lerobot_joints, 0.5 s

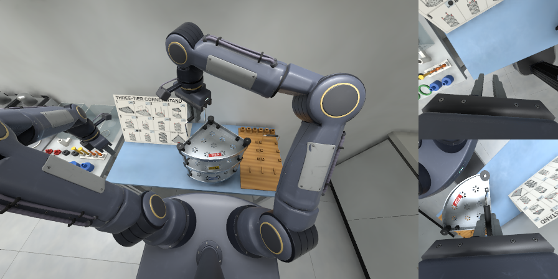R joints -20 44 56 73 -42 100 -71, 375 84 419, 0 -1 -100, 59 81 -1, 11. L joints 30 8 -12 107 -17 53 -64, 309 477 231, 0 0 -100, -50 -86 0, 20. Torso joints 523. Base. Camera 42 8 784, 55 4 -84, 8 -100 0
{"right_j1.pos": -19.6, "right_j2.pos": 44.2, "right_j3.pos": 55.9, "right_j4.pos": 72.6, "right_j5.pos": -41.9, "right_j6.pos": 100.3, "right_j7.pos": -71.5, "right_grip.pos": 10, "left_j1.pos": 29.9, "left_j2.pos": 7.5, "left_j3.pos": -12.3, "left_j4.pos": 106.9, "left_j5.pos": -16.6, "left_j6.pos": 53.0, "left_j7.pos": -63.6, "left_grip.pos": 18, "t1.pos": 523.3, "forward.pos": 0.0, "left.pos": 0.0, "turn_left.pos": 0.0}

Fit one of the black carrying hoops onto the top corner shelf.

{"right_j1.pos": -18.3, "right_j2.pos": 44.7, "right_j3.pos": 55.6, "right_j4.pos": 76.3, "right_j5.pos": -42.1, "right_j6.pos": 96.6, "right_j7.pos": -70.8, "right_grip.pos": 0, "left_j1.pos": 29.9, "left_j2.pos": 7.5, "left_j3.pos": -12.3, "left_j4.pos": 106.9, "left_j5.pos": -16.6, "left_j6.pos": 53.1, "left_j7.pos": -63.7, "left_grip.pos": 18, "t1.pos": 523.3, "forward.pos": 0.0, "left.pos": -0.1, "turn_left.pos": 0.0}
